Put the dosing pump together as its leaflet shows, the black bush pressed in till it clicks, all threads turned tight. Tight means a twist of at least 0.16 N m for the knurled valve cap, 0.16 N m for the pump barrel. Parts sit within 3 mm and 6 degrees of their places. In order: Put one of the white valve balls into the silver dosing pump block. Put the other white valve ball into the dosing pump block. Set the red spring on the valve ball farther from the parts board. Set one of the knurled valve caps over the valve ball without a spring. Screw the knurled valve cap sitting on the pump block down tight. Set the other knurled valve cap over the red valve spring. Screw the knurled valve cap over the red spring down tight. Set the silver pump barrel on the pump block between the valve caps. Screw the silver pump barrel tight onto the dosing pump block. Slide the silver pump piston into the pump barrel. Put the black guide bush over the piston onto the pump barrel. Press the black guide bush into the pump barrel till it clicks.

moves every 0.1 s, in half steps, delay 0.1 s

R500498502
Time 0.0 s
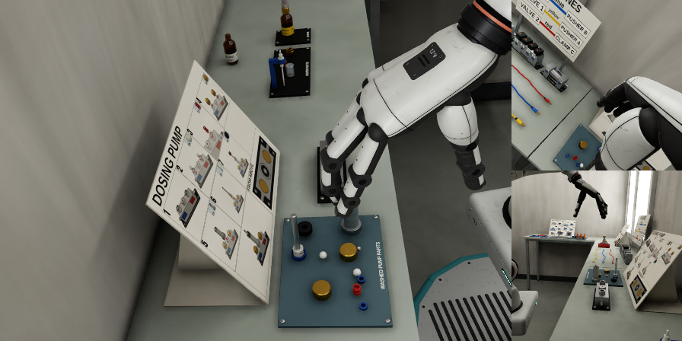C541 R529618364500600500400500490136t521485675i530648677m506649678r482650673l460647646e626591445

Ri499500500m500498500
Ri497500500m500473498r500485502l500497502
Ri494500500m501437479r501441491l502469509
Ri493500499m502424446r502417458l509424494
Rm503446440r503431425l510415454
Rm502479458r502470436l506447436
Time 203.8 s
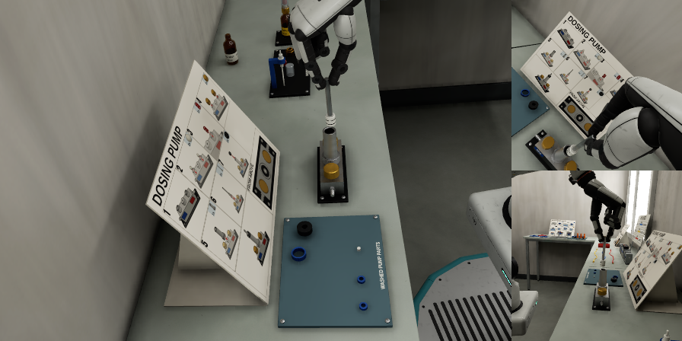C541 R513639466500600500401500483000t521549676i524575679m509565589r486560580l469560572e639593435

R500502502499500504500
R500506502495500507500
R502508502
R502510500498500502500
R500508500t503512496r499501499
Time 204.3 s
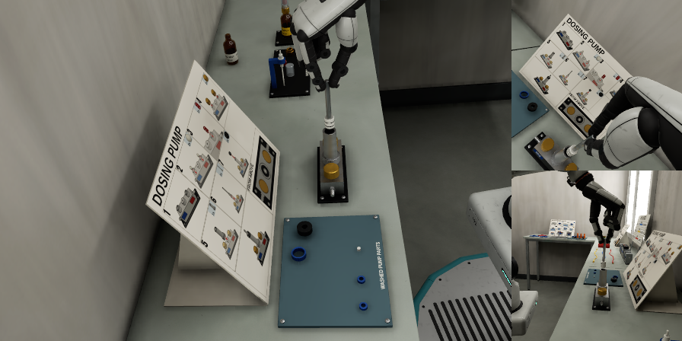C541 R513641466496600498402496483000t521549676i524575679m509565589r486560580l469560572e640593434

R500508500
R500508500
R502508500
R502508500
R500508500
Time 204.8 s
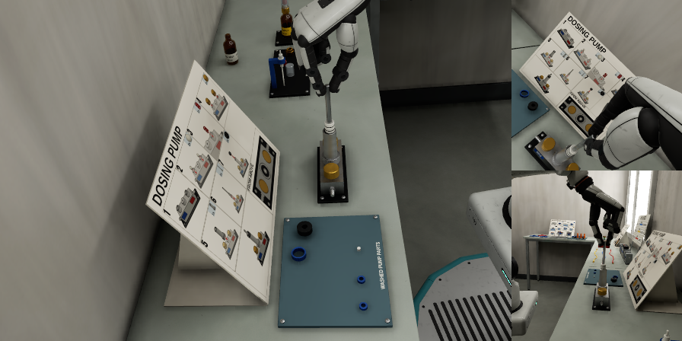C541 R513643466496600498402496483000t522549676i524575679m509565589r485560579l469560572e640593434

R500506500
hold
hold
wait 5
R500508500
R500518500
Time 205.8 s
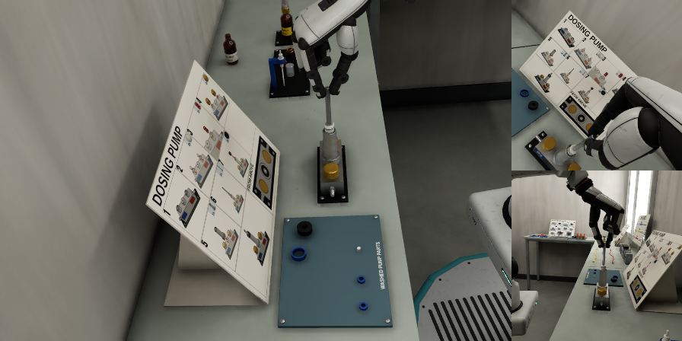C541 R513645466496600498402496483000t522549676i524575679m509565589r485560579l469560572e641593434

R500526500
R502532500
R502538500
R500538500
R500534500
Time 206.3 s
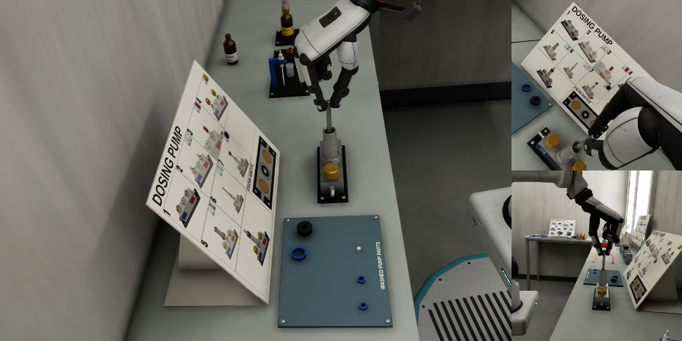C541 R513653466496600498402496483000t522549676i524575679m509565589r485560579l469560572e641593434

R500528500
R502522500
R502516500
hold
hold
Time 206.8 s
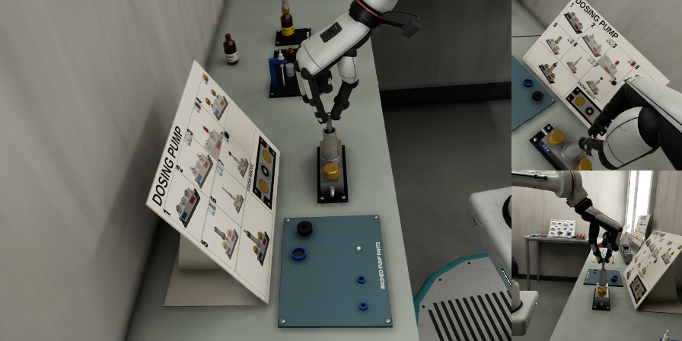C541 R513660466496600498402496483000t522549676i524575679m509565589r485560579l469560572e641593434

hold
Rt502506499i501494498
Rt500501500i500499500
R500498500t500499500i500501500
Rt500499500i500501500
Rt500498499i500502499
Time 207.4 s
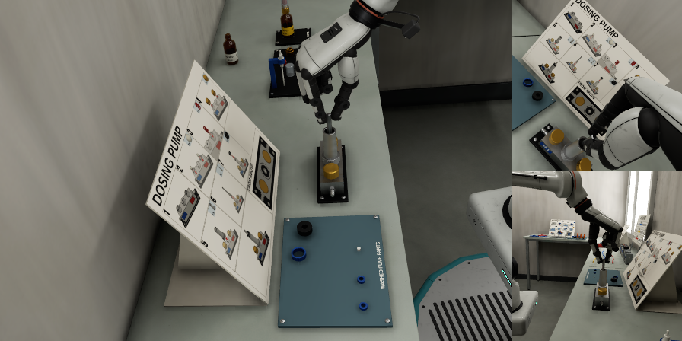C541 R513660466496600498402496483002t522547677i523576679m509564589r485560579l469560572e641593434

R500496500t500498500i500503500
R500480500t500492500i498513499m500497504r500500504l501497503
R500466500t500487501i498518500m500499505r500498505l500498504
R498466492t500483500i498520499m500498511r500497510l501497508
R494478481t500484500i499517500m499500507l500499505
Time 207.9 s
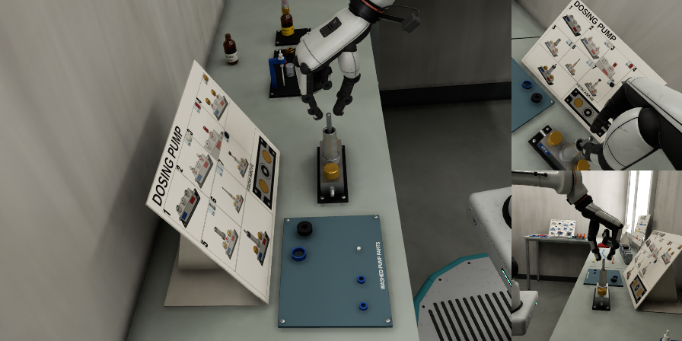C541 R513656466496600498402496483015t521539677i522588678m509562592r486560583l469557575e641593434

R486498458t500490500r500500505
R475518436500500498500t500497500m500500503r500500503l501500502
R470536420502500498500t500502500m500500503r500500503l501500502
R469546414t500504500m500500503r500500503l501500502
R469554414500500500500m500500503r500500502l501500502
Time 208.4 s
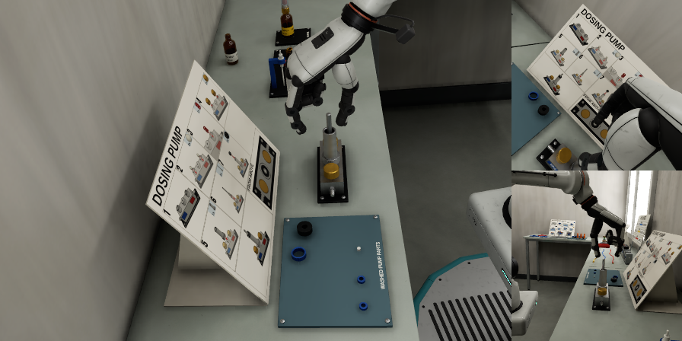C541 R508657452498600499401498483037t521525677i521605678m509562601r486557592l469556582e642593437

R469558416t500501500m500500503l501500502
R470564420500498500500
R474568428500498500500l500499501
R478572441m500500501
R483570454498500500500
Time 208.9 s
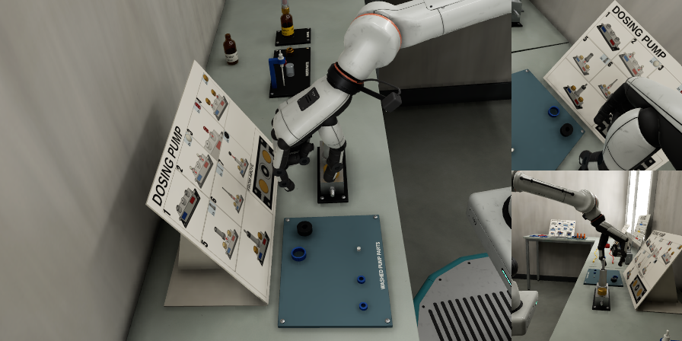C541 R500674430500600501402500482034t521528677i521605678m509562605r486557594l470556584e634592442

R491556473
R498540490
R502518500
R500506502
hold
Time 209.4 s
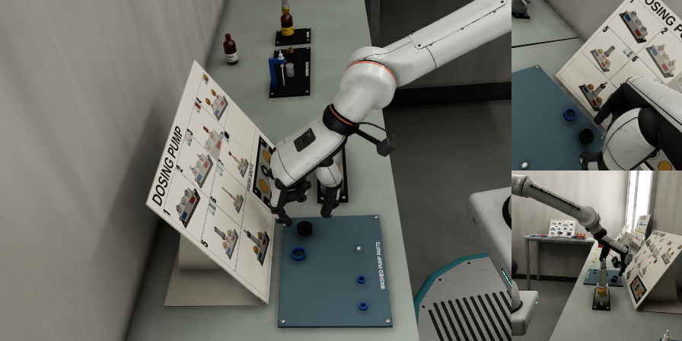C541 R498687424500600500402500482034t521528677i521605678m509562605r486557594l469555584e628591442

hold
R498512498t500503500i500497500
R493524495t500505500i500495500
R493530495500502500500t500505500i500495500
R498526498t500504500i500495500
